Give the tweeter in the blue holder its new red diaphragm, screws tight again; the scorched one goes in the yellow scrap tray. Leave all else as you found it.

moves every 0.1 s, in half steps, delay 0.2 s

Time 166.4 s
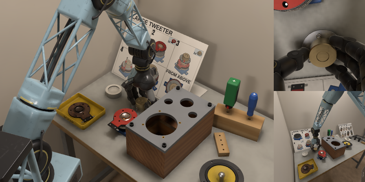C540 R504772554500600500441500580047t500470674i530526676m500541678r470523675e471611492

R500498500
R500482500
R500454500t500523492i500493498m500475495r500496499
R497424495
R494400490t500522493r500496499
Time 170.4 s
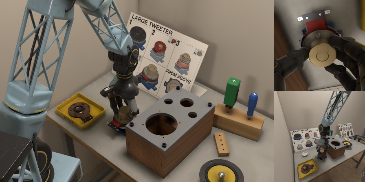C540 R487757524499600501450498587047t500469675i530524676m500540679r470523676e456591469

R500500500501500498500
R500500500501494498500
R500500500500496500500
hold
hold
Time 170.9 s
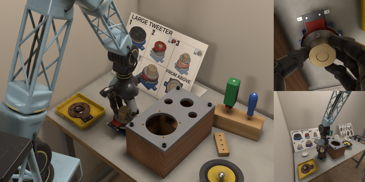C540 R487757524499600502448498586047t500469675i530524676m500540679r470523676e456591469

R500502500t500513497i500496499m500483496
Rt500504499i500499500m500494499r500499500
R500500500t500499500i500501500m500501500r500501500
R500498500
Rt500499500i500501500r500501500
R500492500i500501500m500501500r500502500
R500474500t500497500i500503500m500503500r500504500
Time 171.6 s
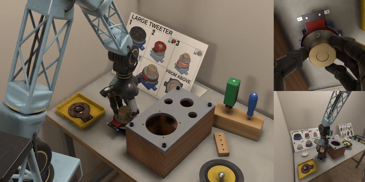C540 R487757524499600502449498586051t500467675i530526676m500542679r470524676e456591469

R500456500t500492500i500511501m500506500r500511501
R500454500t500488500i500518500m500508499r500518501
R500464500t500491500i500513501m500505499r500514501
R500480500m500501500r500508501
Ri500501501m500498500
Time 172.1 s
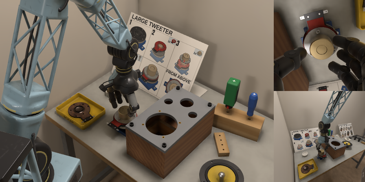C540 R487750524499600502449498586063t500461675i530536677m500547679r470534677e453588464

Rm500497500
hold
R500496500t500499501m500497500
R504474499m500497500
R513450499498504499500m500496500
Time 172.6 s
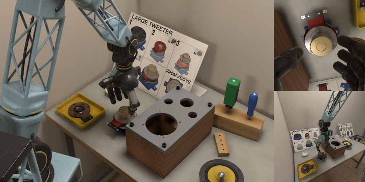C540 R487747524499600502449498586068t500456675i530542678m500547678r470542678e451587462

R535432501500510500500
R559426503500518500500
R580432504500524500500
R590444505498528499500
R598454505498530499500
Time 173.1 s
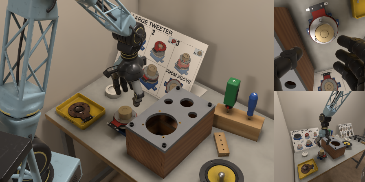C540 R494734524500600502455498589065t500455676i530542678m500543678r470542678e447584455

R602462504498530499500
R605468502500532500500
R604472504500532500500
R606474505500532500500
R606478505499532498500
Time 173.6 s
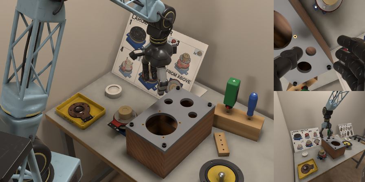C540 R520721525499600501481499598065t500455676i530542678m500543678r470542678e454586457

R606482505499532498500
R609484503501532498500
R609486503501534498500
R607488503500534500500
R606492507500532500500
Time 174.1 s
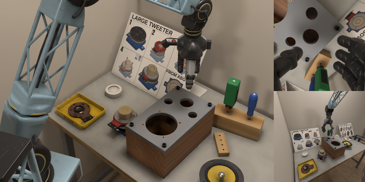C540 R549715527500600500511500599065t500455676i530542678m500543678r470542678e467594464

R604496504501530498500
R592498503501528498500
R576498503501524498500
R555500502501516498500
R535502501501510498500
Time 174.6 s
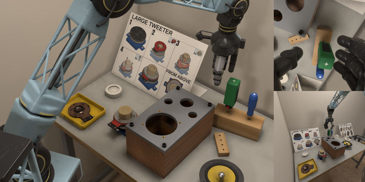C540 R576713528499600500540500592065t500455676i530542678m500543678r470542678e483606472

R516502500501506498500
hold
hold
hold
R510522494
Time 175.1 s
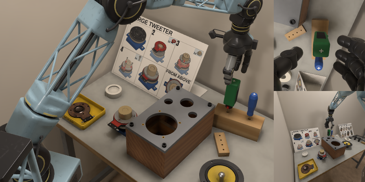C540 R585713528500600500549500587065t500455676i530542678m500543678r470542678e489611474

R517548490500502500500
R515578491
R503592497
R498592499
R499578498501500498500
